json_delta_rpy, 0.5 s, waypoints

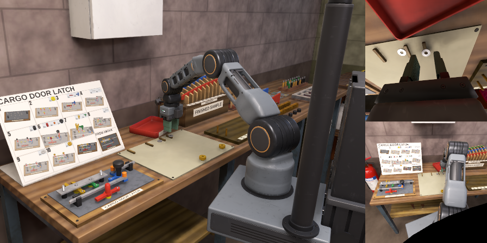R 549 -296 50, 1 0 -100, -25 -97 0, 34. Base. Camera -83 941 562, 40 -86 -33, -90 -43 3

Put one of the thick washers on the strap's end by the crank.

{"arm": {"position": {"x": 0.1, "y": 0.3, "z": -29.6}, "rotation": {"roll": -0.1, "pitch": 0.0, "yaw": -0.5}}}
